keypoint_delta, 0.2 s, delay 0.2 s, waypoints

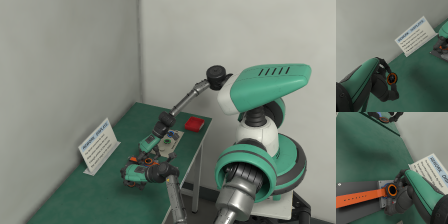R -79 1021 1145, -1 100 -2, -85 -2 -53, 31, tips 16 15 108, 16 79 109, 6 44 74, -10 41 65, -22 39 59. L -138 934 922, -33 93 15, 85 36 -37, 21, tips 16 -22 107, 17 -70 109, 6 -45 63, -10 -43 56, -22 -42 50. Base. Camera 1048, 1 54 84, 100 -1 0

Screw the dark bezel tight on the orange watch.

R499500501493500511503499485t500500501i501500499m500500500r500499501l500500500 L500500501488494505514505494t500496498i501507497m500500500r500500500l500500500 B500500500
